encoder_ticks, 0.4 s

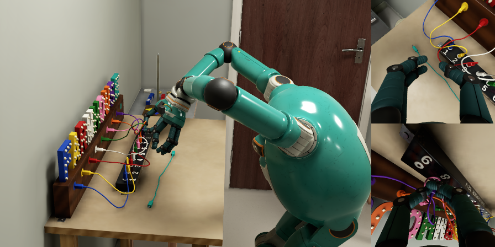R joints 126 78 -104 115 60 -40 -58, 618 -165 916, 64 27 -72, -66 67 -34, 0, tips 0 -9 145, 12 -5 141, -12 11 146. L joints 149 63 -106 117 -91 91 32, 516 191 1008, 42 39 -82, 68 -74 -1, 22, tips 0 20 145, 12 -19 147, -12 -19 147. Torso joints 385. Base. Camera 307 1719 1744, 7 -92 -39, -100 -9 3
3477,2934,869,3362,2728,1594,1393,0,0,-9,145,12,-5,141,-12,11,146,3748,2760,845,3381,1010,3083,2408,22,0,20,145,12,-19,147,-12,-19,147,385,0,0,2048

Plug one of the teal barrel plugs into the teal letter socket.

3472,2917,892,3409,2656,1481,1553,0,0,15,132,12,-15,134,-12,-22,125,3693,2771,759,3335,976,3116,2405,22,0,20,145,12,-20,147,-12,-19,147,384,0,0,2048
